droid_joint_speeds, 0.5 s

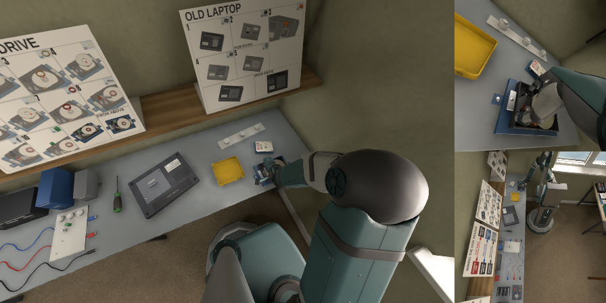R joints -63 38 129 -24 -5, 258 421 50, 5 -3 -100, 38 92 -1, 41, tips 15 8 124, 15 85 125, 7 44 69. Torso joints 629. Base. Head 68 62. Camera -36 233 801, 18 43 -88, 93 -38 0

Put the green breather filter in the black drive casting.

[0.00, -0.08, 0.02, 0.06, 0.00, 0.56, 0.000, 0.000, 0.000, 0.000, 0.000, 0.000, 0.000, 0.000, 0.006, 0.000, 0.000, 0.000, 0.000, 0.00, 0.00]
